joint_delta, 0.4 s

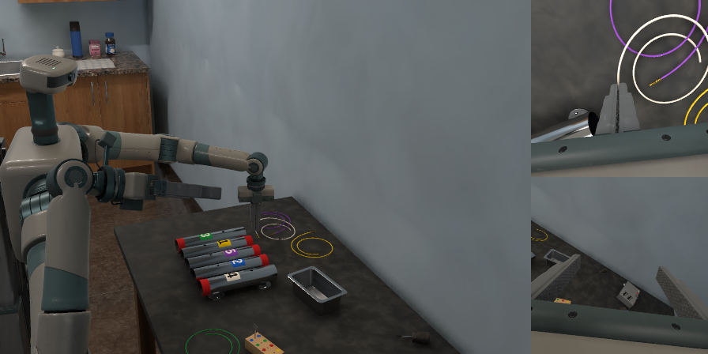R joints 16 71 61 141 -82 91 9, 394 -428 575, 92 25 -29, 35 -86 37, 128. L joints 64 42 -70 73 72 -87 114, 693 369 34, -1 0 -100, 100 -8 -1, 1. Torso joints 744. Base. Camera 270 -1503 1085, 22 89 -40, 97 -23 2

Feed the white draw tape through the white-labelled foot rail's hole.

L493474521492479486706499 B500500500
